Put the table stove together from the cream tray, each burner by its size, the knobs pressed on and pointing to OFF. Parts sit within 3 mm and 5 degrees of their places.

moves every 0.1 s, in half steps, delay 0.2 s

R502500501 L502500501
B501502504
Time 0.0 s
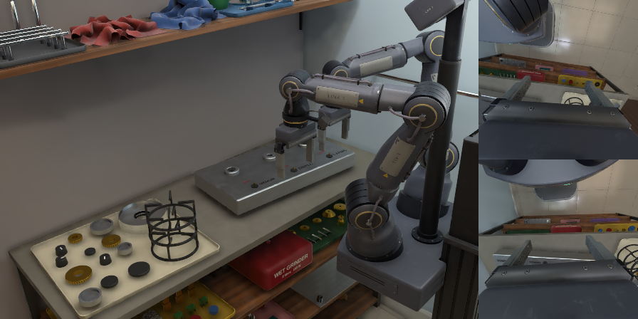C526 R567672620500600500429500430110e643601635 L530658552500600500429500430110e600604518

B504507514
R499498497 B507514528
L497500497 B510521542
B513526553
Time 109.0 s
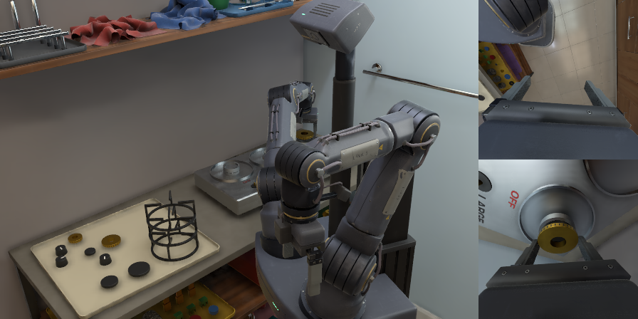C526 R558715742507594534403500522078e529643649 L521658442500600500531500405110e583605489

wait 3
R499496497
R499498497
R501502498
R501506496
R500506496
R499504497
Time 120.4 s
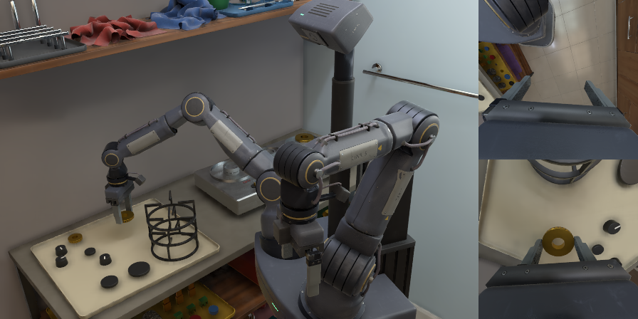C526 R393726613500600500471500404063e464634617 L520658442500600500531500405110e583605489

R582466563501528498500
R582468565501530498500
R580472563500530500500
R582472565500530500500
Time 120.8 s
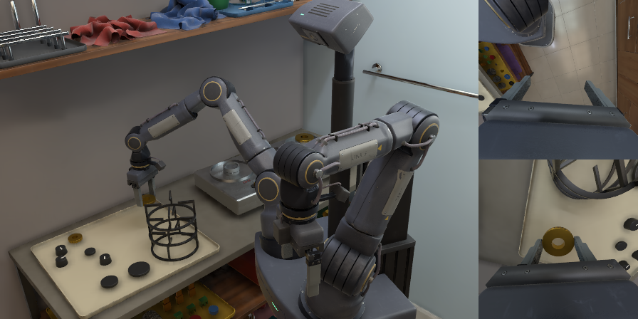C526 R410720627500600500453500412063e479623620 L520658442500600500531500405110e583605489

R583474566500530500500
R582478565500528500500
R583482566501528498500
R584484569501530498500
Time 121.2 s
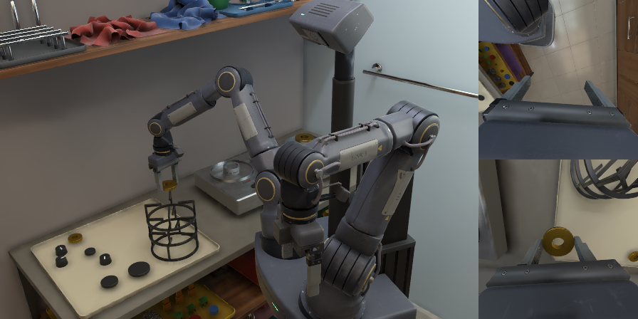C526 R428714642500600500434499425063e491615619 L520658442500600500531500405110e583605489

R585488567500530500500
R583492566500526500500
R583494568502526501500
R583496568502524501500
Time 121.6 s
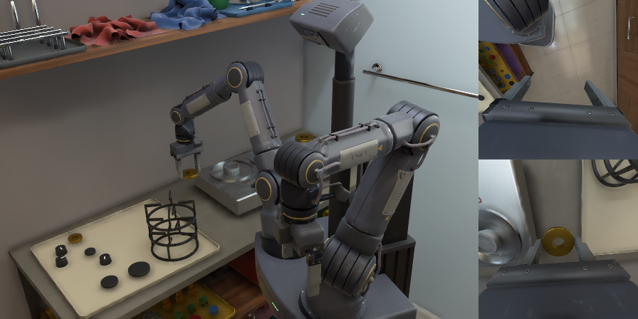C526 R446712657500600500419500441063e499611617 L521658442500600500531500405110e583605489

R580498564501522498500
R579500562501520498500e514506519
R573502555500516500500
R562504549500512500500
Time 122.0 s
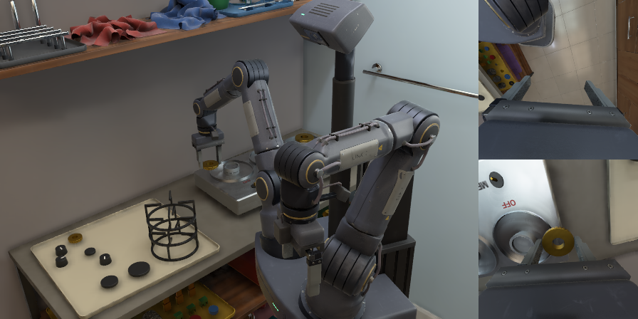C526 R464711672500600500410500457063e502611617 L521658442500600500531500405110e583605489

R548506537500508500500
R537508530
R525512519
R515512510
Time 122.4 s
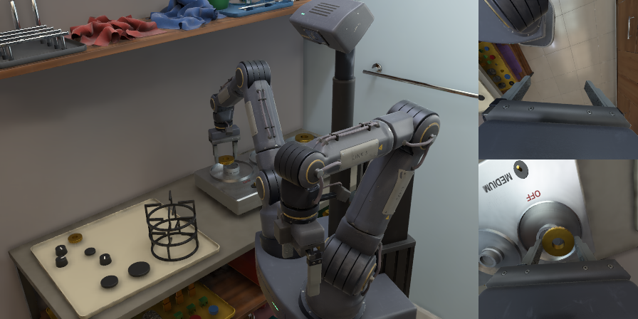C526 R477713683500600500406500466063e505613622 L521658442500600500531500405110e583604489

hold
hold
hold
hold
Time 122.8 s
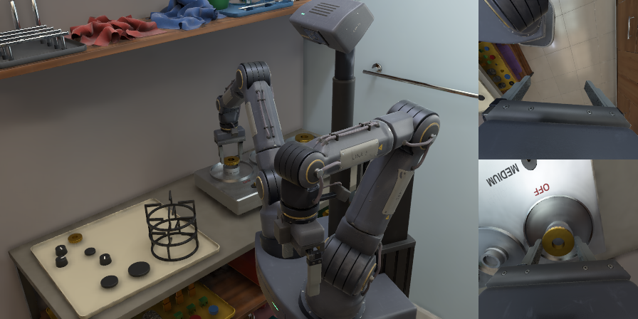C526 R481716686500600500406500467063e505615624 L521658442500600500531500405110e583604489

hold
R500496496
hold
hold
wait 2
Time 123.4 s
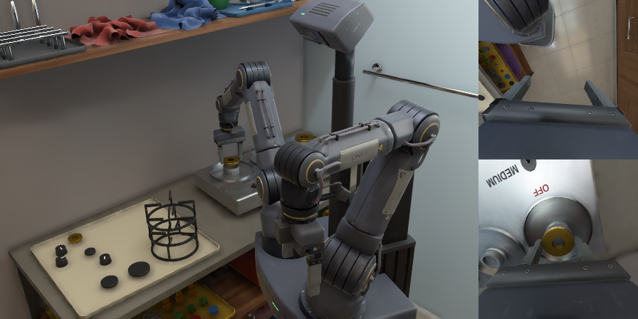C526 R481716685500600500406500467063e505615624 L521658442500600500531500405110e583604489

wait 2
R501498498
R501502498
R501506498
R501508498
R501506498
R501506498
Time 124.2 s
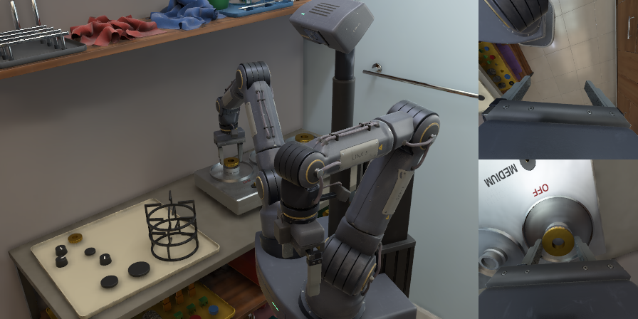C526 R481717685500600500406500467063e505615624 L521658442500600500531500405110e583604489

R501508498
R501506498
R501502498
hold
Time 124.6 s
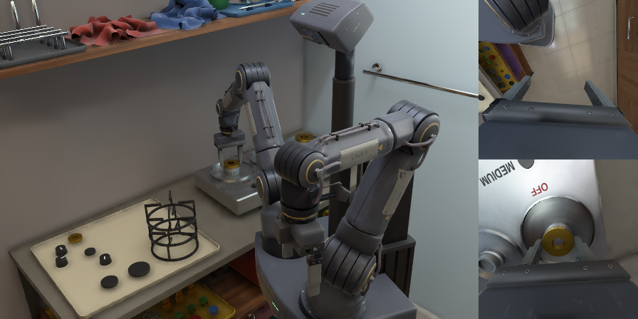C526 R481719685500600500406500467063e504616625 L521658442500600500531500405110e583604489

hold
R501500498500500500512
R501498498
hold
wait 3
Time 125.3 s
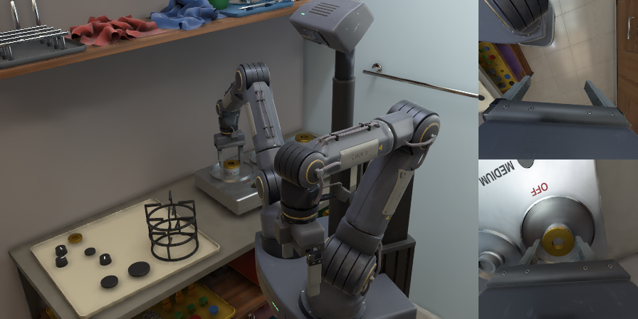C526 R481720685500600500406500467074e504616626 L521658442500600500531500405110e583604489

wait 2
R501482498500500500492
R497466497
R485460490502498501500
R470462479502496501500
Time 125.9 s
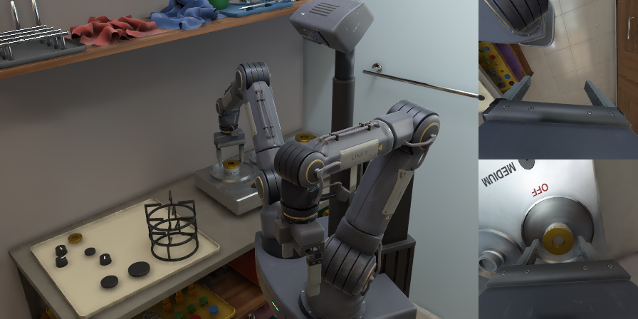C526 R481717685500600499406500467075e504615625 L521658442500600500531500405110e583604489

R447470466502492501500
R425478455504488501500
R414486450506486502500
R411492447506484502500
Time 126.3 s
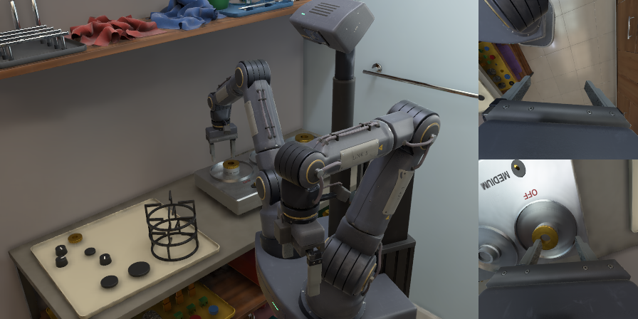C526 R472710680499600501407500462067e504612620 L521658442500600500531500405110e583604489

R410496446506482502500
R408498445507480505500
R408502445507480505500
R409504448507480505500e479512509
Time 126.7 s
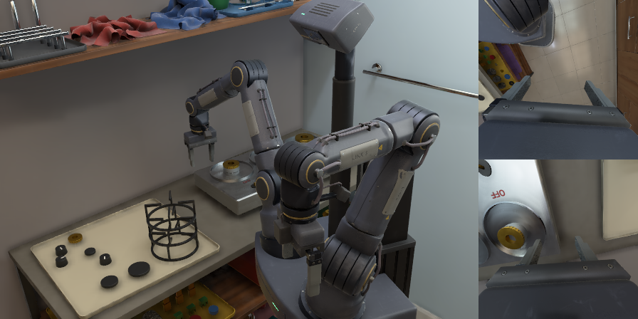C526 R452709669497600506413500451067e501611617 L521658442500600500531500405110e583604489

R409506448507478505500
R409508448506478507500
R410512446506476507500
R410516446506476507500
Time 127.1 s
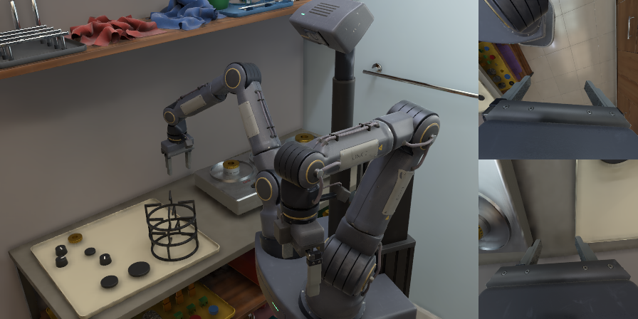C526 R431710657493599510422500437067e496613618 L521658442500600500531500405110e583605489

R411518447506478507500
R409520448506478507500
R411524449506476507500
R413526448505476509500
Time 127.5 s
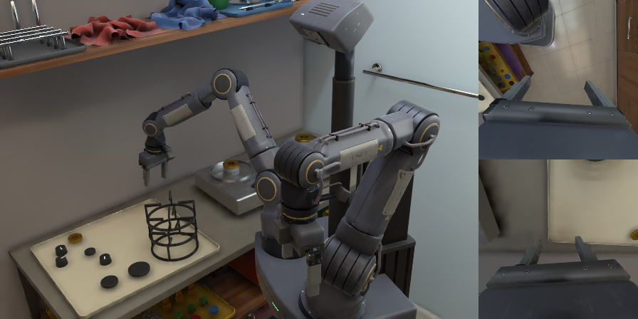C526 R411714646486598512434500425067e487618619 L520658442500600500531500405110e583604489

R411528447505476509500e445542502
R413528448503478508500
R413530448503480508500
R413528448503480508500
